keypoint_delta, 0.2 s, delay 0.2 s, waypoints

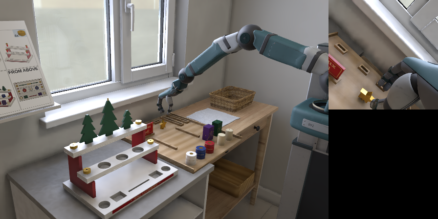R 23 527 1388, 1 100 0, -76 1 65, 30, tips 15 24 124, 21 69 125, 4 70 125. Base. Camera 1439, 1 35 94, 100 -3 0

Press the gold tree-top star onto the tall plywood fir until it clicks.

R497510503500501500493500506t500499500 B500500500
